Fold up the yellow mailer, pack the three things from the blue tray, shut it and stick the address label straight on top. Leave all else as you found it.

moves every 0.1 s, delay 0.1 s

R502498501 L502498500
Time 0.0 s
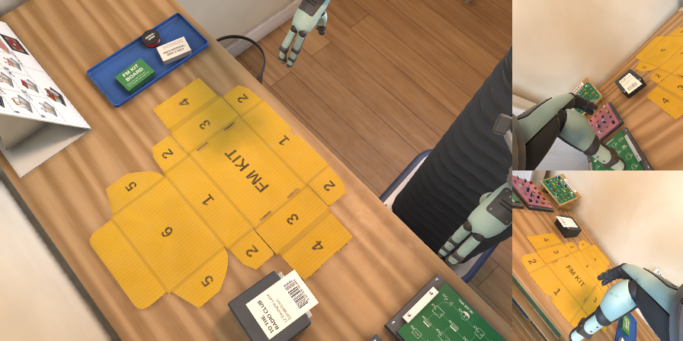C567 R523684392500600500431500428081t513490603i518589604m503590605e561591459 L577670296500600500569500572081t513510603i518411604m503411605e656630271

Lm500501500
Li498500500m500516499
Li496500500m500537488
Li496500500m501548468
Li497500500m502538463
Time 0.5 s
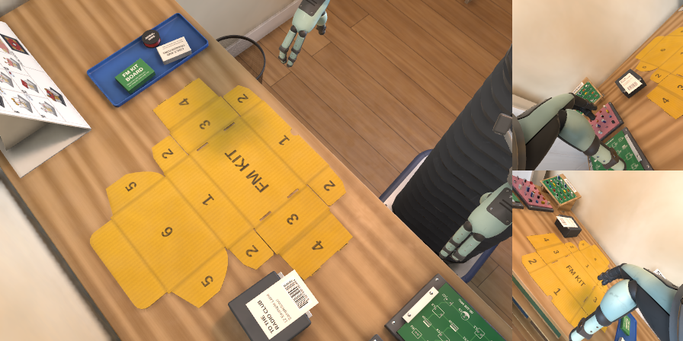C567 R523684392500600500431500428081t513490603i518589604m503590605e561591459 L577670296500600500569500572070t513510603i515411604m504445594e656630271

Lm502518471
hold
Lm500502494
Lm500500496
Rm500499500
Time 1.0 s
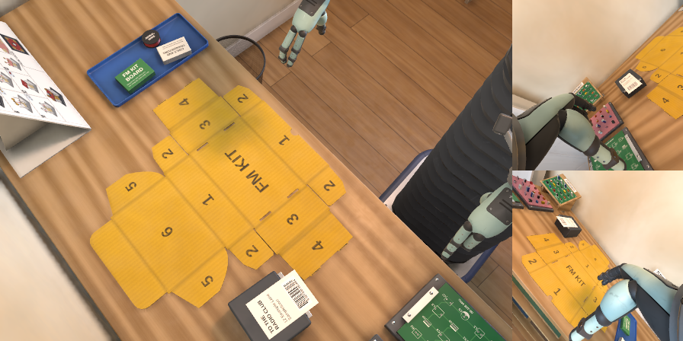C567 R523684392500600500431500428081t513490603i518589604m503590605e561591459 L577670296500600500569500572061t513511603i513411604m505464564e656630271

Ri498500500m500484499
Ri496500500m500463488
Ri496500500m501452468
Ri497500500m502462463
Rm502482471
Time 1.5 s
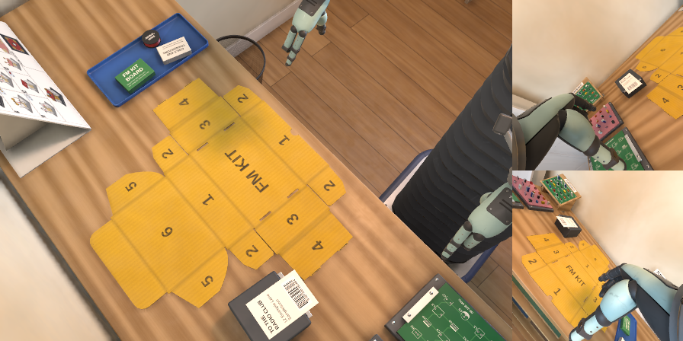C567 R523684392500600500431500428063t513490603i514589604m504542579e561591459 L577670296500600500569500572061t513511603i513411604m505463563e656630271

hold
Rm500498494
Rm500500496
hold
Re501505505
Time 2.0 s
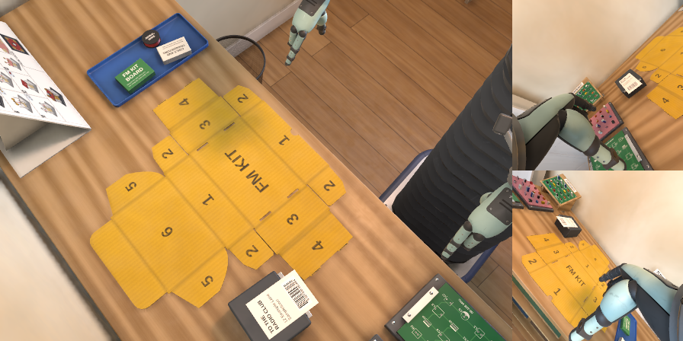C567 R523684392500600500431500428061t513489603i513589604m505537563e561591459 L577670296500600500569500572061t513511603i513411604m505463563e656630271

R502497499t500502500i500499500 Lt500498500i500501500
R503495491500500501500t500507501i499494501e504533520 L503499496t500493501i499506501
R507494479499499501500t500510499i499489496e502550521 L504498491500501501500t500490499i499511496
R512493465t500512494i500485489e494551506 L505497488500502501500t500488494i500515489
R513491456499498500500t500514487i500487487e488550492 L505498486499502501500t500486487i500513487e506501496
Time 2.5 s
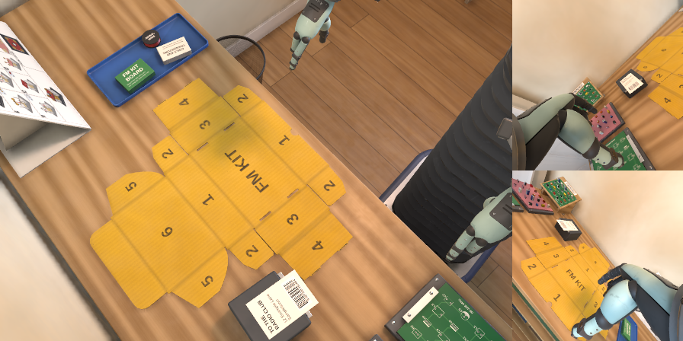C567 R525683384500600499431499427045t513500603i513576601m505537563e561609466 L578670293499600500570500571045t513500603i513424601m505463563e659630269

R514490451499497500500t500511488i501491490 L505498483499502502500t500489488i501509490
R514489450498497501500t500504493i500497496 L506497480500503502500t500496493i500503496
R514489451498497501500t500502497i500498499 L507497479500503501500t500498497i500502499
R513488453498497501500t500502498i500498499m500500499 L508497479499503502500t500498498i500502499m500500499
R513489454498498501500t500500499i500499500 L508496480499503502500t500500499i500501500
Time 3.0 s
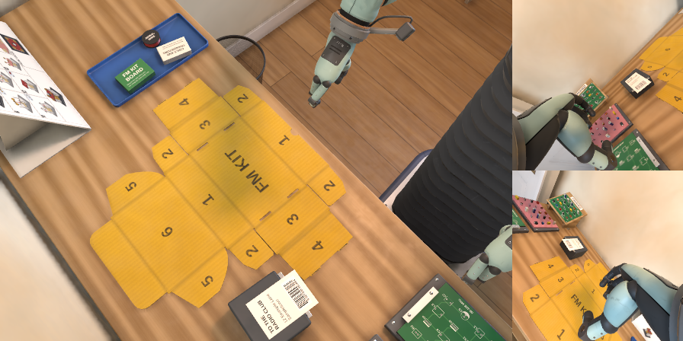C567 R532678356499600497436497423030t513510591i513568591m505537563e552632450 L581669282496600499574503567030t513490591i513432591m505463563e667630264

R513489454498498501500t499501500i500498499 L507496480500502501500t499499500i500502499
R513489453498497501500t500501500i500501500 L507497479500502502500t500499500i500499500
R514490453t500501500 L507497479499503502500t500499500
R514490453498498501500 L507497479499503502500
R514490452498497501500 L507497479499503502500
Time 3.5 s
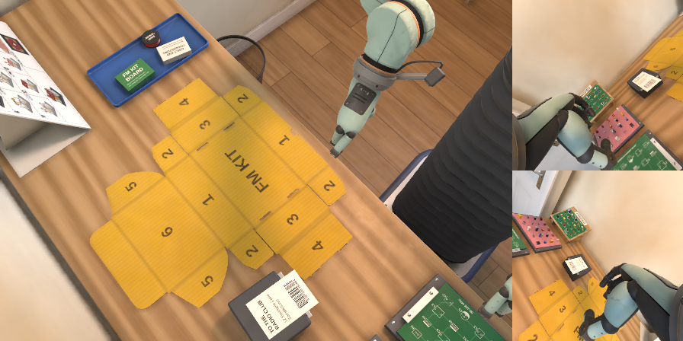C567 R538673330498600494439494421029t513511591i513568591m505537562e546642425 L583668270494600498577506563029t513489591i513432591m505463562e675630261

R514490453498497501500 L507497479
R513490454498498501500 L507497480500502501500
R513489454498498500500 L506497483500503502500
R513490454498498500500 L505497486
R512491460498498501500 L505497488499502501500
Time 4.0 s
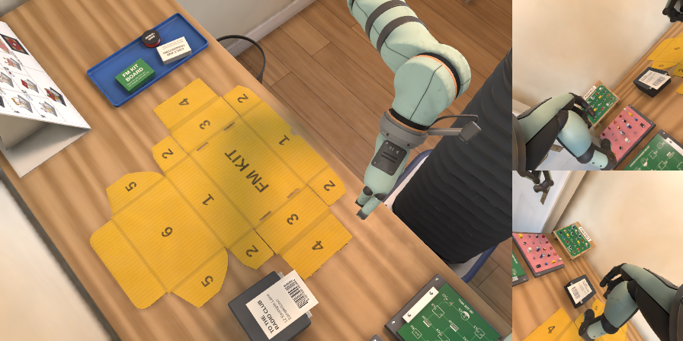C567 R545669303498600492443492418029t513511591i513568591m505537562e547643398 L586667259491600498580509560029t513489591i513432591m505463562e682630258

R509492469498498501500 L504497489
R506495483 L503498493
R502498495 L502498498
hold
hold
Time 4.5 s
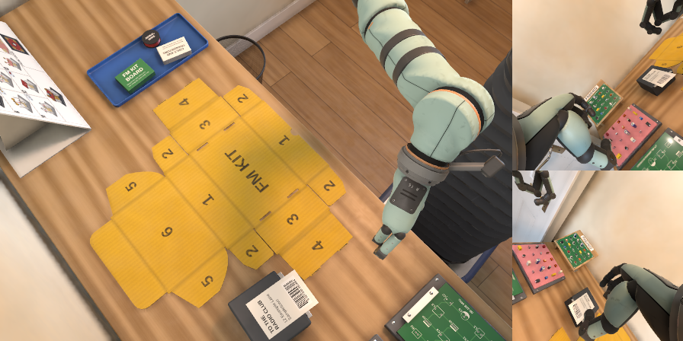C567 R548667294497600491444491417029t513511591i513568591m505537562e549643389 L587667256490599497580509559029t513489591i513432591m505463562e684629258

hold
hold
R501498501
R501497502 L501498502
R501497502
hold
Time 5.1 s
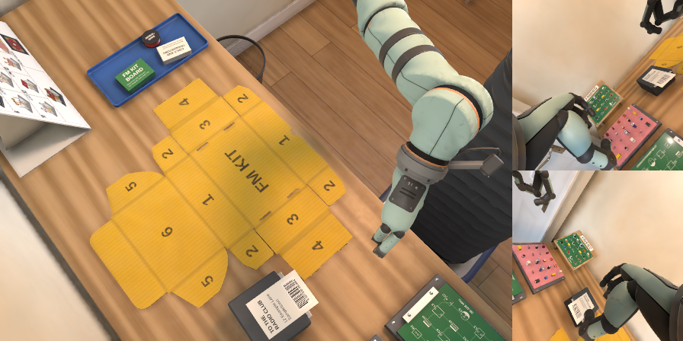C567 R548667294497599490444491417029t513511591i513568591m505537562e549643390 L587667256490599497580509559029t513489591i513432591m505463562e684629258

L501498501
hold
B500498500
B500492499
B499483497
B499473496
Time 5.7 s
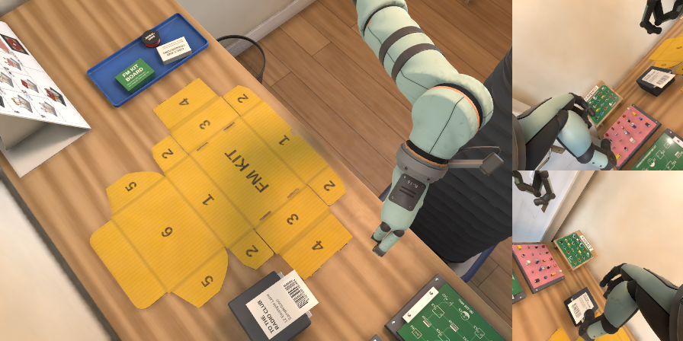C567 R547666295497600491444491418029t513511591i513568591m505537562e546643393 L586667257490599498580509559029t513489591i513432591m505463562e681629260

B499463495
B498455494
R497499505 B498448492
B498442491
B498437491
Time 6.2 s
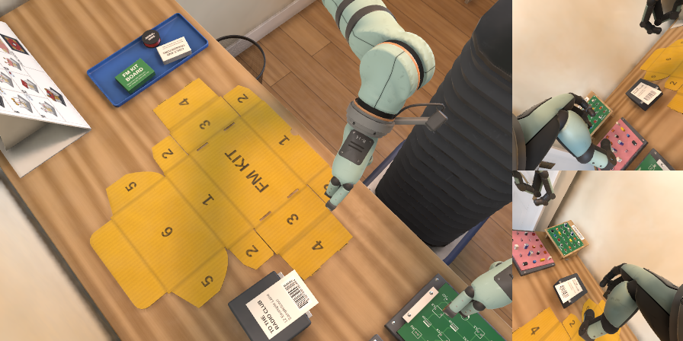C567 R527666317497599490442491419029t513511591i513568591m505537562e529643415 L565667277490599498582509557029t513489591i513432591m505463562e659629279

B497435491
B497434490
B497434490
B498436491
B498440492
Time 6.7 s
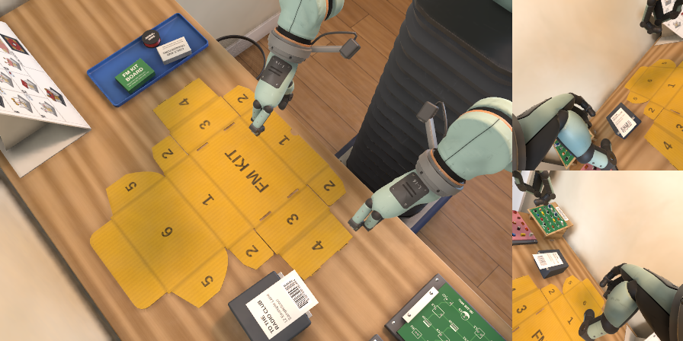C567 R500666348497599490439491421029t513511591i513568591m505537562e505642446 L537667307490600498584509554029t513489591i513432591m505463562e631629305

B498445492
B498451493
B499459494
B499468495
B499478496
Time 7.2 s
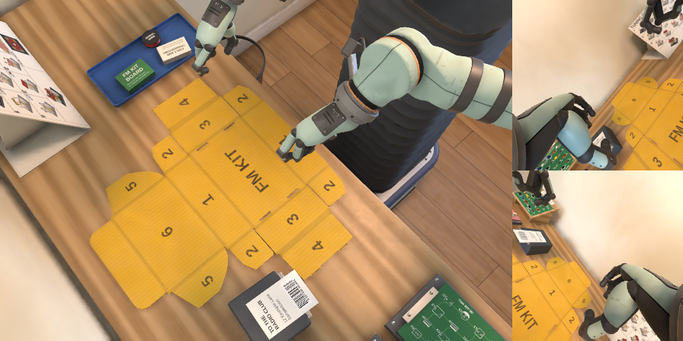C567 R480666373497599490437490423029t513511591i513568591m505537562e490642468 L516667331490600498585509551029t513489591i513432591m505463562e612629324

B499488498
hold
hold
hold
hold
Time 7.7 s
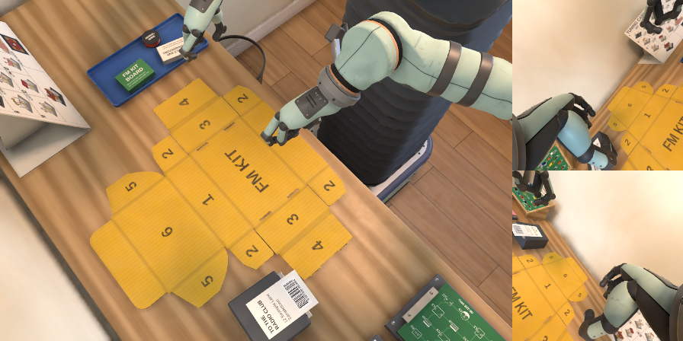C567 R478666376496600491437491423029t513511591i513568591m505537562e488642471 L514667334490599498586509551029t513489591i513432591m505463562e610629327

hold
hold
R500500503 L500499503
R501504501e501506499 L501504501e499509501
R502509500e501514498 L502510500e499517501
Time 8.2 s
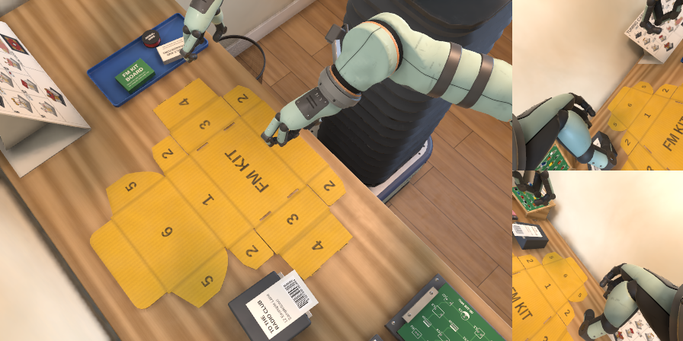C567 R477667377497599490437490423029t513511591i513568591m505537562e488643471 L513667335490599498586509551029t513489591i513432591m505463562e610631327

R502516499e500521498 L502517499e498524501
R501521500e500525498 L501521500e498528501
R500525501e501527499 L500525501e499530501
R500524501e501525499 L500523501e499528501
R501518501e499521498 L500518501e498523500
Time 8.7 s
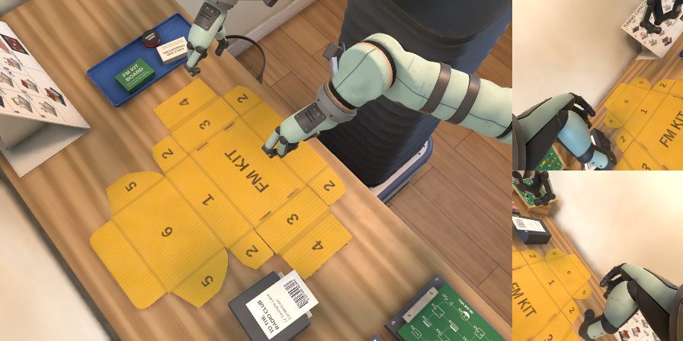C567 R478679376497600491437491423029t513511591i513568591m505537562e488657471 L513680334490600498586509551029t513489591i513432591m505463562e610646327

R501516501e498521498 L501516501500500500500e498522499
R501519501500500500500e499523498 L502519501e498525499
R501518501e498522498 L501518501e498524499
R501518501e498522498 L500519501e498523499
R501518501e498522498 L501518501e498523498
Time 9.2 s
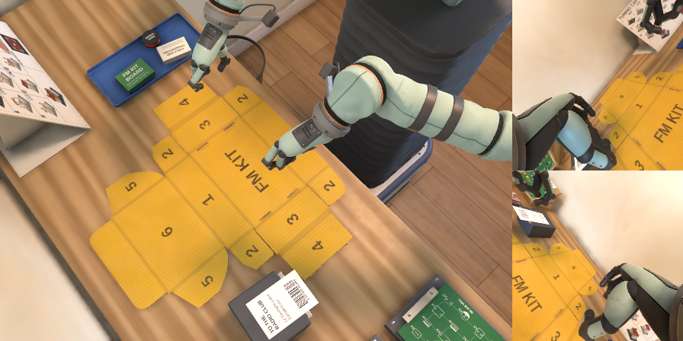C567 R478691376497600491437491423029t513511591i513568591m505537562e487669470 L513691334490600499586509551029t513489591i513432591m505463562e609659327

R501518501e498522497 L501518501e498523498
R501518501e498522497 L501518501e498524498
R501517500e497522497 L501517501e497523498
R501517501e497522497 L501517501e497523497
R501517501e496522498 L501516501e497524497
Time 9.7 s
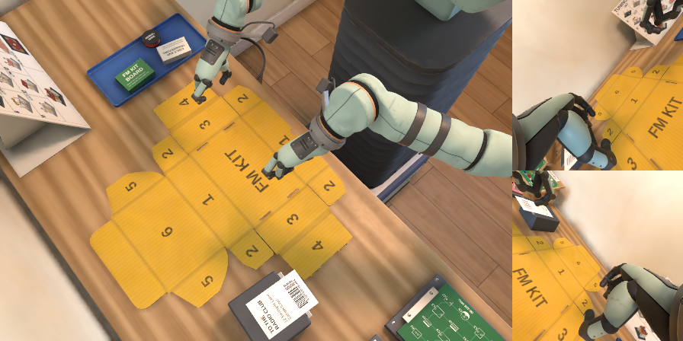C567 R478702376497600491437491423029t513511591i513568591m505537562e486682470 L513702334490600498586509551029t513489591i513432591m505463562e609672325

R501512501e495520497 L501512501e497522496
R501506501e497514497 L501506501e497515498
R501500501
hold
hold
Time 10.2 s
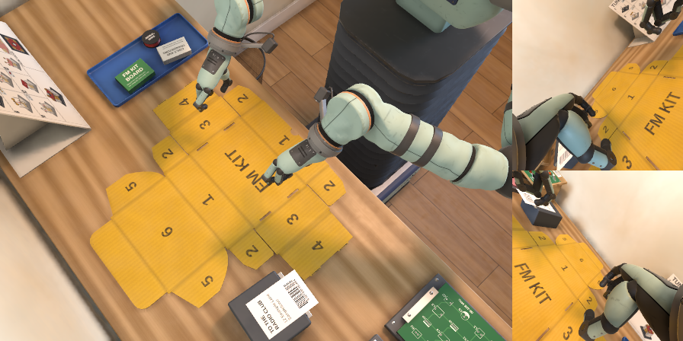C567 R477706376497600491437491423029t513511591i513568591m505537562e484688469 L513707334490600498586509551029t513489591i513432591m505463562e608678324

hold
hold
R490509503502500499500 L501509490499501497500
R479519506504500497500 L501519480499502493500
R470527508505500495500 L501527473498502490500
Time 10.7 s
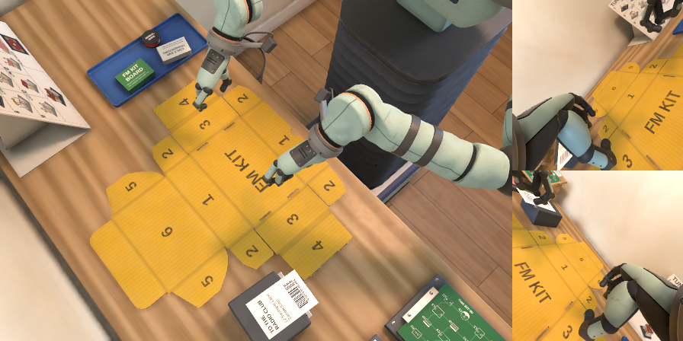C567 R475709377498600493437493423029t513511591i513568591m505537562e484688470 L514710331494600498586507550029t513489591i513432591m505463562e608678324

R464532510506500494500 L502532468497503488500
R462535511507500494500 L502534465497504488500
R462535510507500494500 L502534465498503488500
R462534510508500494500 L503534464497503487500
R463534511507500495500 L503534466497503488500
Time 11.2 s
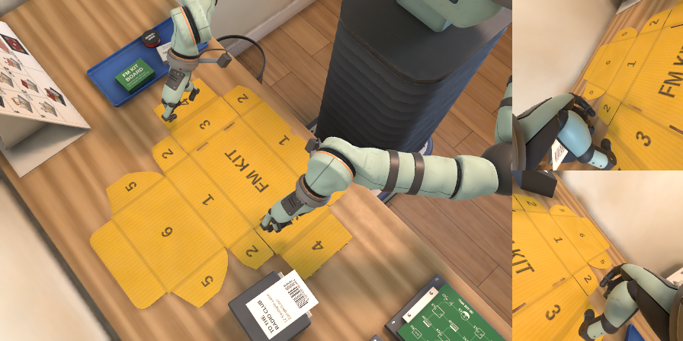C567 R454728382510599506437511423029t513511591i513568591m505537562e485688468 L515728312517598494589488545029t513489591i513432591m505463562e602680327

R472532509505500497500 L503532476498502491500
R484529508504500498500 L503528487498502495500
R497522507 L505521497
R506514507 L508513505499500499500
R513506510 L513506511
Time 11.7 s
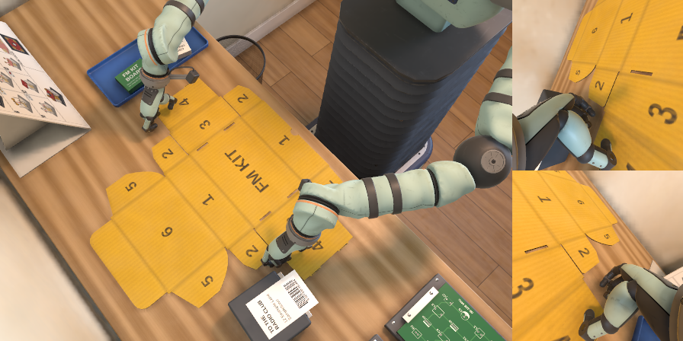C567 R444744387516598514438521424029t513511591i513568591m505537562e487690465 L517744303528595490588478542029t513489591i513432591m505463562e597684331

R517501514 L517501515
R520500518 L520500516
R521500518i500500501 L519500516
R517500514 L514500513
R511499509 L509499507i500501501
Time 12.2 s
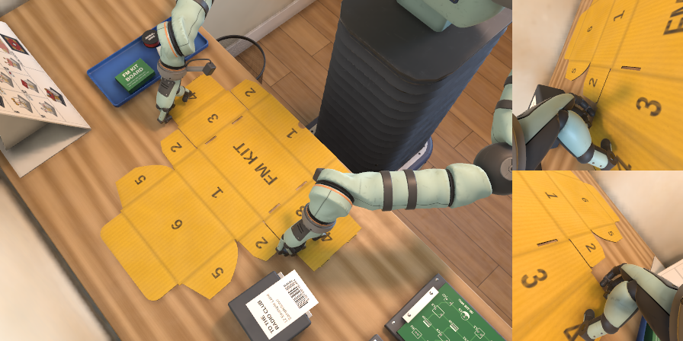C567 R453745395515598513438520424029t513511591i513568591m505537562e487695477 L525744311528595489588479542029t513489591i513432591m505463562e607686328

R502495501 L502495501
R496489496 L496488496i500501501
R496483496 L495483496
R498481498 L498482499
R500487500 L501487501
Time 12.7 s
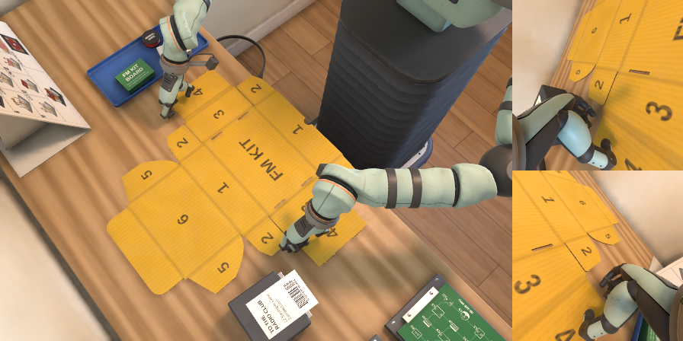C567 R453740394516598513438520424029t513511591i513568592m505537562e486692476 L525740310529595490588478542028t513489591i513433592m505463562e607683326

Li500499500
hold
hold
hold
R501498501
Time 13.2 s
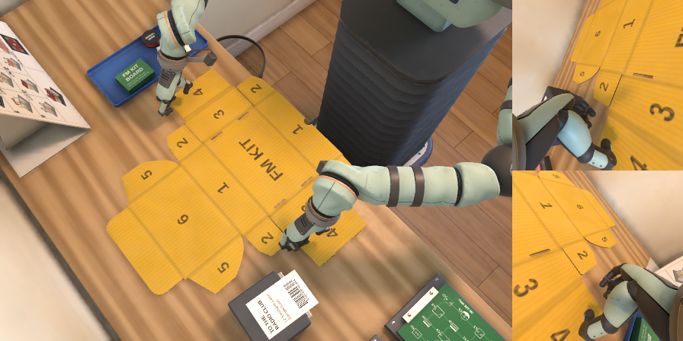C567 R453738394516598514438520424029t513511591i513568592m505537562e485692476 L525738310529595490588478542029t513489591i513432592m505463562e607683326

R506498496499496500500t501506500i501494500 L502498508500499502500
R513499488497490501500t501512500i501489500 L503498520500498505500
R520500478494483503500t501512500i501488500 L505499532499497507500
R526500471493477504500i501488500 L506499542499496508500
R530501467492474504500i501490500 L507500548499495510500
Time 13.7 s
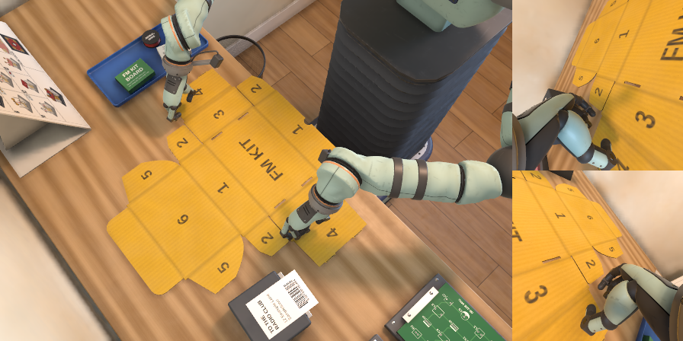C567 R459739387510599510454514412013t514521591i514557592m505537562e487694473 L526738321521597490588486546029t513489591i513432592m505463562e612687327

R531501467492474503500t501502500i501495500 L507500550499494510500
R531501467492474503500t501505500i501496500m500500501 L507499551499494510500e503517508
R530501467491474504500t500504500i500499500 L507500550499495510500
R529501467491473504500t500501498i501493498m500500499 L507500550499495510500
R529500467492473504500t500499499i500499500m500499500 L506499550499495510500
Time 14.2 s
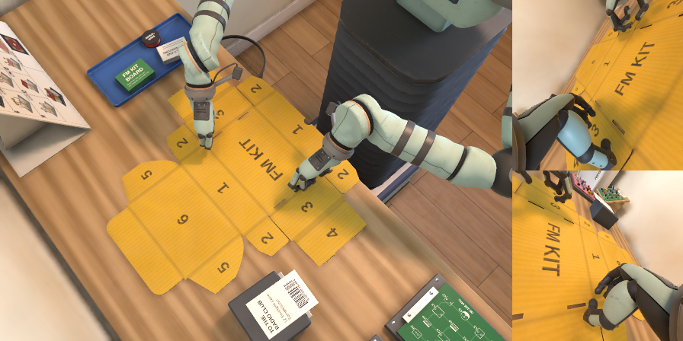C567 R475740367501600498502498400003t515527591i515550592m505537563e492697460 L529738348503599489584504555029t513489591i513432592m505463562e614698332

R526504471493477503500t500502500m500499500 L506500550499495510500
R520509478494482502500t500503501m500500501 L507500551499495510500
R513513488496489502500t501505498i501495497m500500499 L506499546499495509500e494527530
R506513496t500502500i500501500m500501500 L505499538499496507500e494521526
R501509500i500501500 L503500525499498505500e497513518
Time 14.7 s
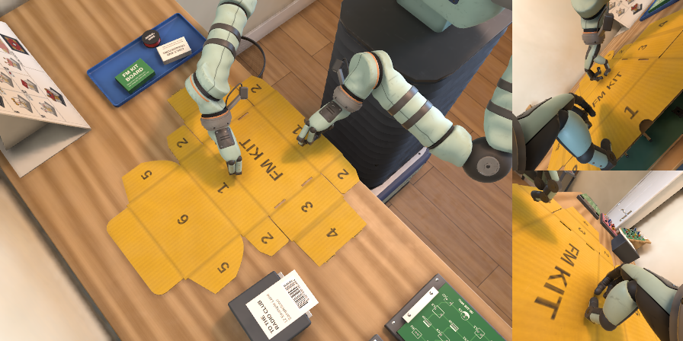C567 R486745355499599488535489407000t515530590i516546591m505536562e498698450 L531738374485598486576520562029t513489591i513432592m505463562e612714348

R500505502 L502500511e498505508
Le499500501
Rt500497502
Rt500500501i500498500m500500499 L500499499
Rt500502500i500496499m500500497
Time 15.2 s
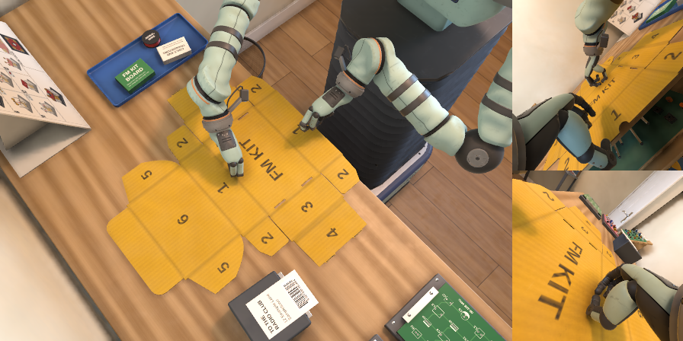C567 R486746355499599487535489407000t515532588i516547590m505537562e499698449 L532738379483597485574523563029t513489591i513432592m505463562e612715350

hold
Rm500500497 L500499499
Ri500500501m500500497
Rt500500502i500501501
Rt500499502i500502501m500500497
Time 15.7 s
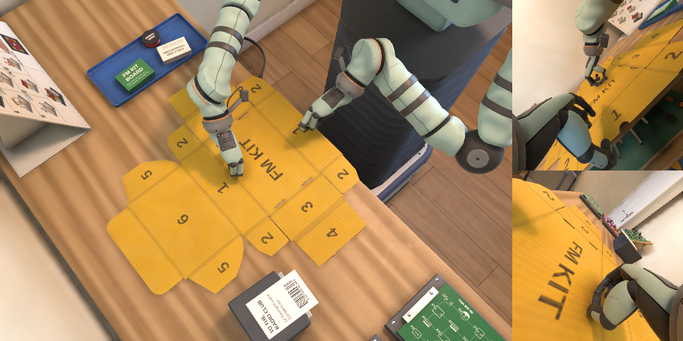C567 R486746355499599487535489407000t515533587i516544589m505537557e499698449 L532738378483597485574523563029t513489591i513432592m505463562e612715350

hold
R501504501t500498503i499503502m500499500 L500500500
R501506500m500500502 L498507498498499502500
R500508500500499500500t500497503m500500503 L497514497496499505500
Rm500500503 L498517497495500506500
L498515497495500506500
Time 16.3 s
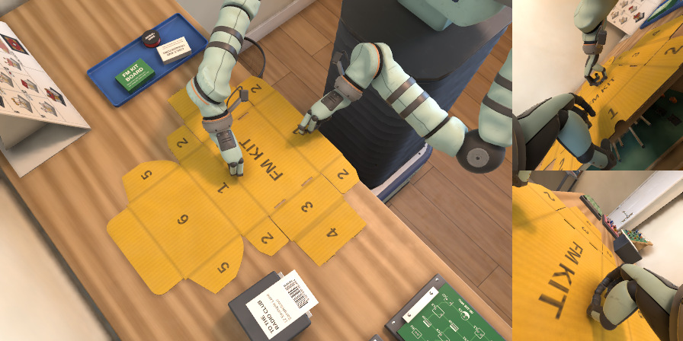C567 R486746355499599487536488407000t515533587i516545589m506537559e499698449 L531744378477595480572530562029t513489591i513432592m505463562e612715349

L496509496e498496496
R500509501t500498503 L494503494e495495494
L493500493
L494498494
Rt500499503i500502502m500500499 L496494496501501501500
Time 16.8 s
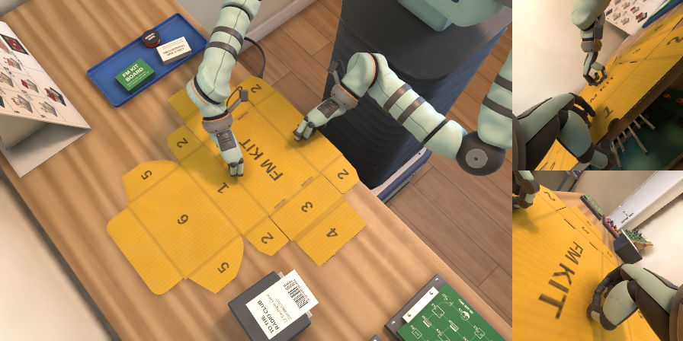C567 R486746355499599487536488407000t515533587i516545589m506536560e499698449 L528746375474594478571534561029t513489591i513432592m505463562e610713347

L498489498502503501500t499500500
Ri500501502 L499485499503504501500
Rm500500499 L498483498505504500500
L496481496507504498500t499499499e497487488
L493480494507504498500e496484486
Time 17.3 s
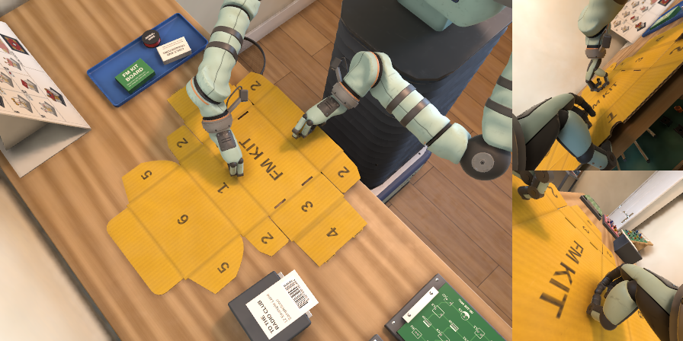C567 R486746355499599487536489407000t515533587i516545589m506536558e499697449 L527739375473595487575530559030t513490591i513432592m505463562e610708342

R501510501 L490480491508504498500e496482485
L488481489508505498500t499498498
Rt500498503i499501502 L486483488508505499500
L484485486508504500500
Ri499502502 L481489484508504500500t500497498
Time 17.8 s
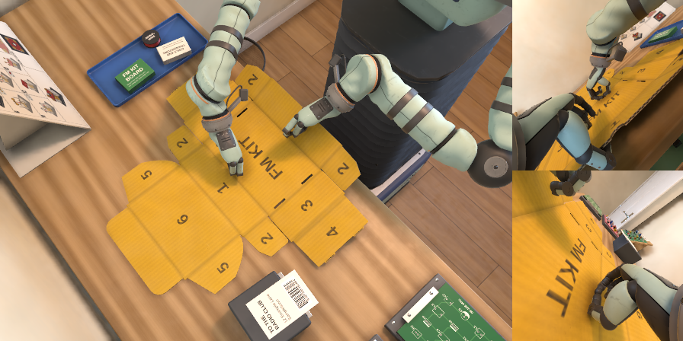C567 R486745355499599487536489407000t515534587i516545589m506536558e499697448 L521730370474597503581520556030t512490591i513432592m505463562e609699335

Rt500497503m500500501 L480493482507504499500
L481497481505503499500
L481502480502501500500e494489495
L483506479t500499499
Rt500498503 L485508480
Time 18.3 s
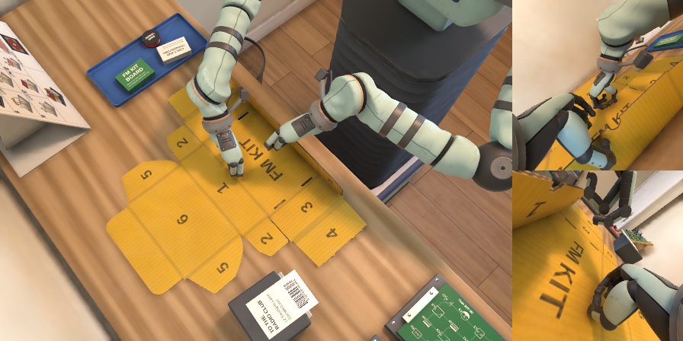C567 R486746355499599487536489407000t515533587i516545589m506536559e499697448 L511730361475596511583515553028t514488590i513432592m505463562e606693332

L488510482
Ri499501502 L491510485
Rm500500499 L494508488t498500499
L496506491
hold
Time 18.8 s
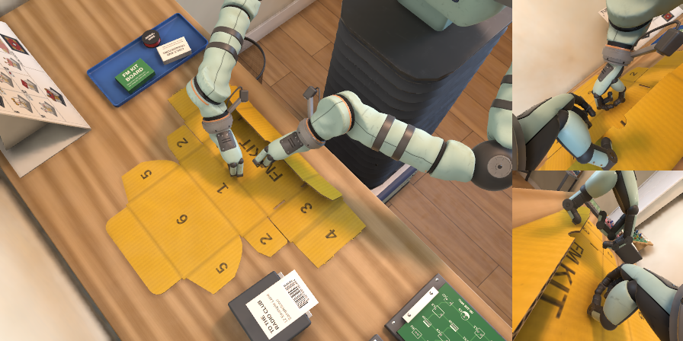C567 R486746355499599487536488407000t514534587i516545589m506536558e499697448 L506734355475596511583515553028t515489590i513432592m505463562e605692332

Lt496500500
Ri500502502 Lt496500499
Rm500500501 Lt495500499
R500500499
L500504497
Lt496500499
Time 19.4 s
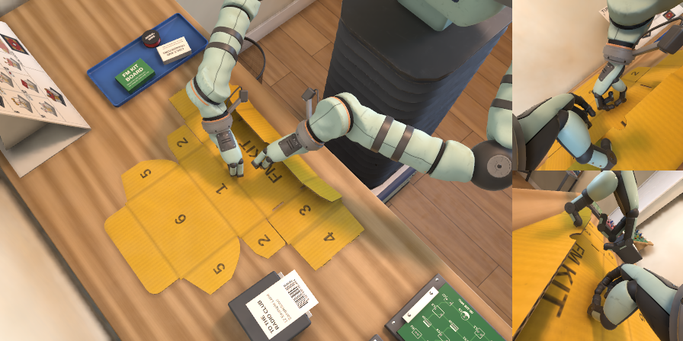C567 R486746354499599487536489407000t515533588i516546590m506536559e499697448 L506734355475596511583515554029t513489590i513432592m505463562e605692332

Ri499501501
hold
R501499500
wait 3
R501499500
Lt496501500
hold
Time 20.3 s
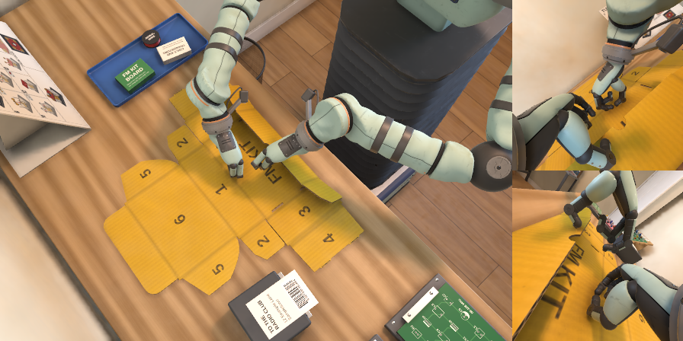C567 R486745354499599487536489407000t514532589i516547591m506536559e499697448 L506734355475596511583515554029t513489590i513432592m505463562e605692332

Lt497501500
L502503499t497503500i500499500
Rt500498501i500501500m500500501 L506498500t496506503i500496503
Rt500497501i499503500m500500502 L512491501t496507503
Rt500495501i499504500 L516484503i500497502
R501499501t500495501m500500502 L519481505t499503501
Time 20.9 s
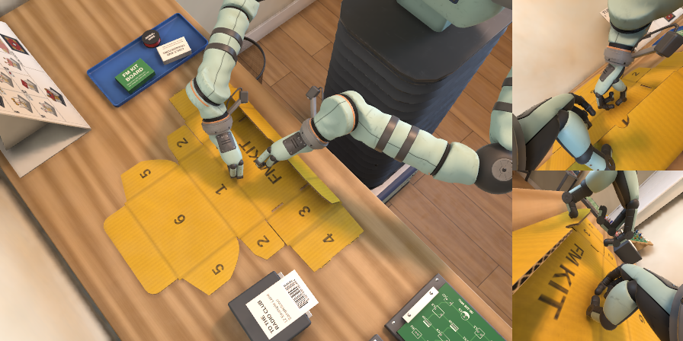C567 R486745353499599488536489407000t515531589i515550591m506536560e499697448 L510730355475596511583515554037t509495593i513428594m505463562e608691330

R501497504t500495501 L529482501493498499500t501501501
R503494508500499500500t500495502i500501501m499500502 L541484494486496498500
R514494518501496499500t500497501 L548487492483495498500t503499501e527495492
R526496528502491499500t500499500i500501500 L550490493483495498500t502497500
R532498534503489499500t500501500 L551498497486496501500t502497499
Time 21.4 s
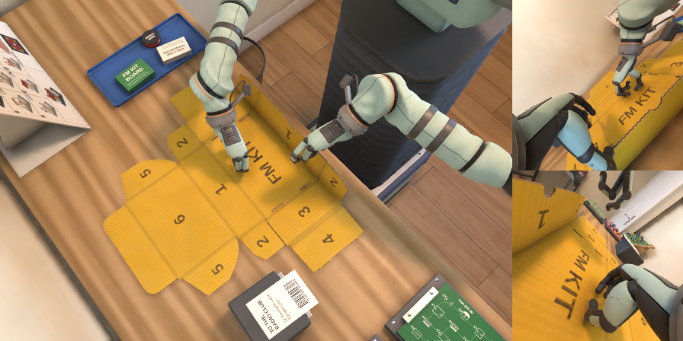C567 R492744361500599489542490410006t514526591i515552592m505536563e497700456 L532722351477596487580527554038t512496594i513428594m505463562e621689326

R533499535503488498500 L552508502490497504500
R531502533503488498500t500501500 L552513504493498505500e548504504
R528504529503490498500 L551515504494498506500e548499505
R518507519502494498500 L534517504495499505500
R507510508501497499500 L513519503497500503500
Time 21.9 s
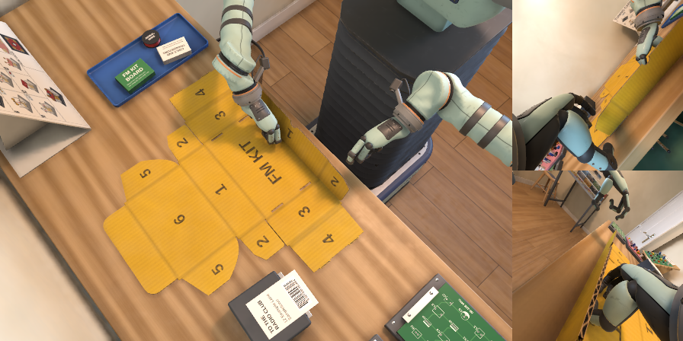C567 R507745376504600494557493418004t514528590i515552591m505536563e496705469 L557729352468591473574542552035t512493593i513428594m505463562e645691328

R501510502 L502521501497500503500
Ri500499500 L500520500497500503500
Rt502502501i501496500m500500498 L495513496498500502500
Rt502505500i501493499m501500497 L489504491e491499497
Rt502508498i501491497 L485499487501499499500e488494494
